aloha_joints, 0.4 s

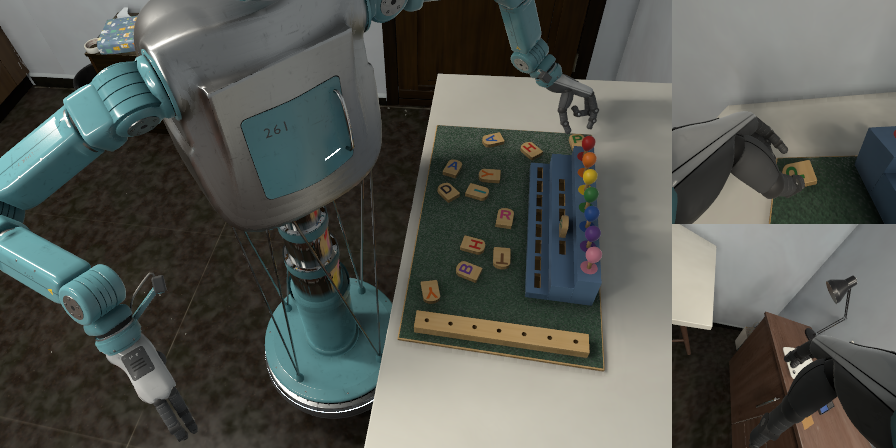R joints -31 69 19 126 48 -57 34, 366 -406 237, 0 0 -100, 100 0 0, 96, tips 15 -12 123, 21 106 124, 4 106 125. L joints -4 80 -80 59 -82 -37 -106, 192 705 58, 50 -22 -84, -39 -92 1, 24, tips 15 -19 125, 15 -74 125, 6 -43 74. Torso joints 465. Camera 861 -284 1086, -58 25 -77, 52 84 -12
[-0.071, 1.392, -1.396, 1.038, -1.423, -0.654, -1.843, 0.25, 0.015, -0.019, 0.125, 0.015, -0.074, 0.125, 0.006, -0.043, 0.074, -0.533, 1.212, 0.337, 2.206, 0.837, -0.986, 0.586, 1.00, 0.015, -0.012, 0.123, 0.021, 0.106, 0.124, 0.004, 0.106, 0.125, 0.465]

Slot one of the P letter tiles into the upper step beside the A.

[-0.063, 1.351, -1.393, 0.981, -1.438, -0.648, -1.834, 0.25, 0.015, -0.019, 0.125, 0.015, -0.074, 0.125, 0.006, -0.044, 0.074, -0.533, 1.212, 0.337, 2.207, 0.836, -0.987, 0.587, 1.00, 0.015, -0.012, 0.123, 0.021, 0.106, 0.124, 0.004, 0.106, 0.125, 0.465]
